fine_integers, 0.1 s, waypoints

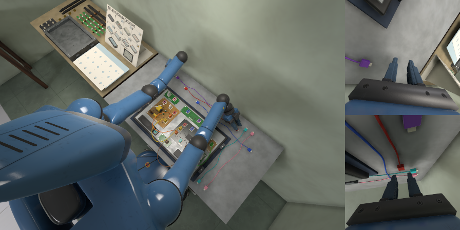R 679 -222 46, 0 -71 -71, 100 1 0, 28. L 658 407 67, -25 46 -85, -35 78 52, 28. Base. Camera 152 -244 1155, 24 32 -92, 71 -70 -6
67941,-22166,4634,17551,17680,-7293,2774,65767,40749,6662,6160,-28236,-7824,2788,0,0,0

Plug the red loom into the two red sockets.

67975,-22015,2369,17551,17681,-7264,2774,65776,40794,6661,6114,-28248,-7786,2788,53,-1,1
